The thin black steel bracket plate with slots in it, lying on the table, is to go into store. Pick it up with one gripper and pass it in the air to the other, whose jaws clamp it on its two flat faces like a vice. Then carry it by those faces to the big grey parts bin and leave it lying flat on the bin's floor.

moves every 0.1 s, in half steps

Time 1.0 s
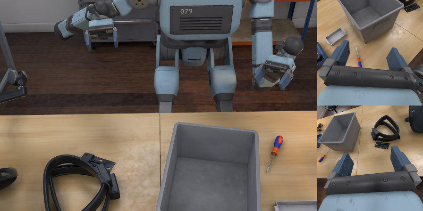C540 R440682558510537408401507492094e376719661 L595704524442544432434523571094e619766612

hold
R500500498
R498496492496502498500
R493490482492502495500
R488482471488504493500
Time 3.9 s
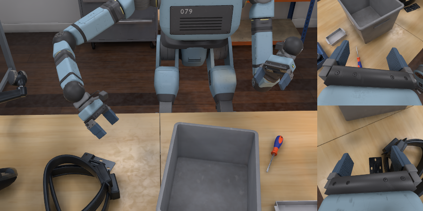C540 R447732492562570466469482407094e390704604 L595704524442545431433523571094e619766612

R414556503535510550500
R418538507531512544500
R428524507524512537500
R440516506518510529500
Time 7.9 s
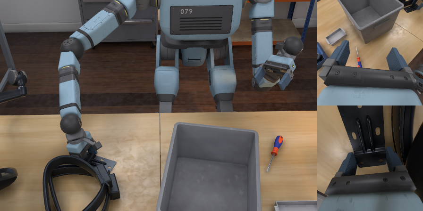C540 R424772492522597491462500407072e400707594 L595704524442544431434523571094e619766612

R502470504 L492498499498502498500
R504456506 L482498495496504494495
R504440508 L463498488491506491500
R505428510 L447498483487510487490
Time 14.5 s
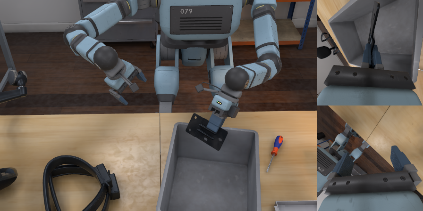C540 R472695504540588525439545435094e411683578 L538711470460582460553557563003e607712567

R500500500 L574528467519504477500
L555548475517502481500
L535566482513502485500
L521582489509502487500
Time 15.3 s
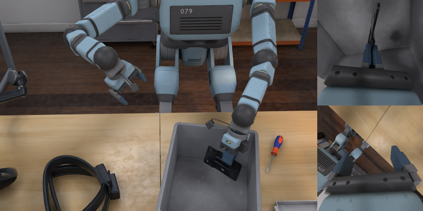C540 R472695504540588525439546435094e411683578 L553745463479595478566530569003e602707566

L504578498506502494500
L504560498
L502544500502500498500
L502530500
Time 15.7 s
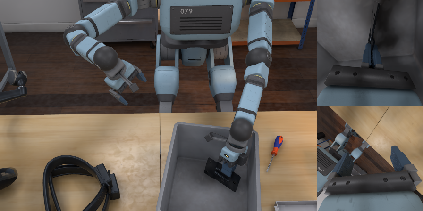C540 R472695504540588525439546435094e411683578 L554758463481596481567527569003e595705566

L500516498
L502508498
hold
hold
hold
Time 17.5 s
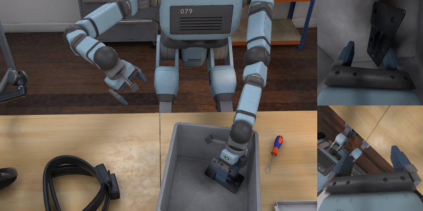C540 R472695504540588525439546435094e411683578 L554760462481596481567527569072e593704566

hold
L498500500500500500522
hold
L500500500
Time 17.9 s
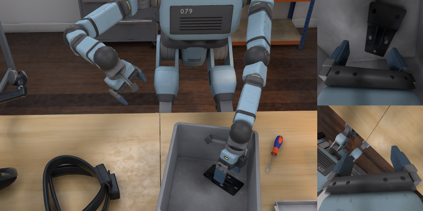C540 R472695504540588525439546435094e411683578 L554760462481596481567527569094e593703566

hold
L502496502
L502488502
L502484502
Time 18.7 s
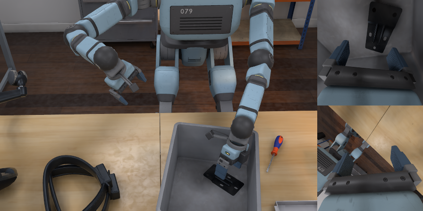C540 R472695504540588525439546435094e411683578 L555754463481596481567527569094e598707566

L500442498
L500424498e517476491
L500414500
L500410502
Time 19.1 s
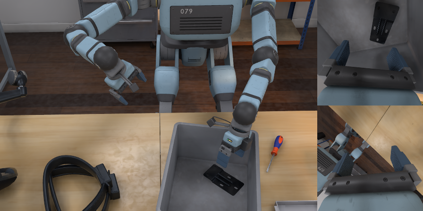C540 R472695504540588525439546435094e411683578 L555737463481596481567527569094e601703564

L500408502
L500408500
L500410500
L498416500
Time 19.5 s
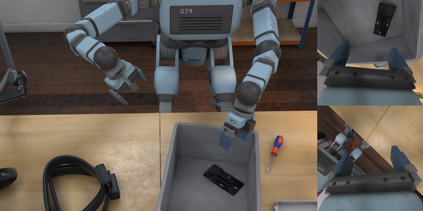C540 R472695504540588525439546435094e411683578 L555717463481596481567527569094e602695562

L498430500
L500454500
L502480498
hold
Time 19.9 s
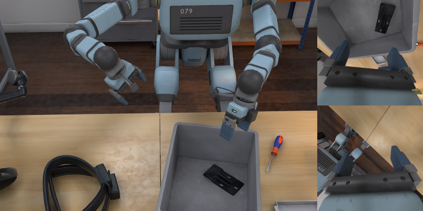C540 R472695504540588525439546435094e411683578 L555709463481596481567527569094e601688562

L500500500
hold
L500500500
hold
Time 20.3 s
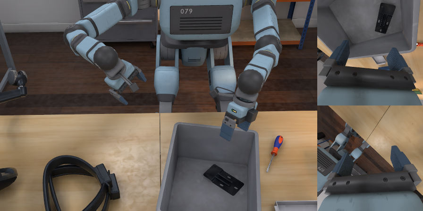C540 R472695504540588525439546435094e411683578 L555709463481596481567527569094e601689562

hold
hold
hold
hold
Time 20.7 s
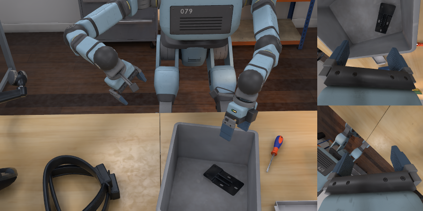C540 R472695504540588525439546435094e411683578 L555709463481596481567527569094e601688562

hold
hold
hold
hold
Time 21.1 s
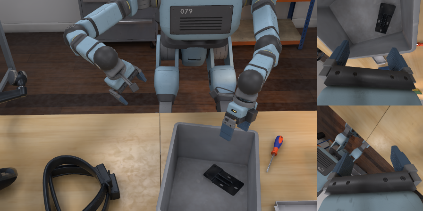C540 R472695504540588525439546435094e411683578 L555709463481596481567527569094e601688562

done
